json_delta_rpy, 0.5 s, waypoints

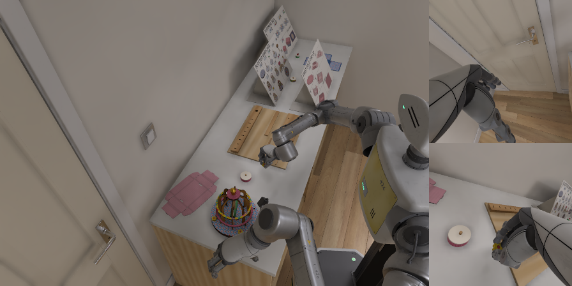R 454 -387 85, 11 -2 -99, 46 -88 7, 9, tips 16 36 134, 25 62 135, 6 61 134, -11 46 60. L 570 249 414, 0 0 -100, -96 -29 0, 104, tips 9 10 133, 25 -112 135, 6 -113 135, -11 -113 131. Base. Camera 531 625 1310, 11 -68 -73, -99 -8 -7

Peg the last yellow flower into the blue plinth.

{"right": {"position": {"x": 0.9, "y": 192.4, "z": -6.8}, "rotation": {"roll": 1.5, "pitch": -1.8, "yaw": -28.6}, "grip": 0.00, "thumb": {"thumb_x": -3.0, "thumb_y": 22.0, "thumb_z": -8.0}, "index": {"index_x": -2.0, "index_y": -12.0, "index_z": -4.9}, "middle": {"middle_x": -0.3, "middle_y": -9.8, "middle_z": -4.4}, "ring": {"ring_x": 0.0, "ring_y": -0.9, "ring_z": 0.6}}, "left": {"position": {"x": -0.7, "y": 1.7, "z": -0.1}, "rotation": {"roll": -0.2, "pitch": 0.0, "yaw": 0.0}}, "base": {"forward": 0.0, "left": -0.1, "turn_left": 0.0}}
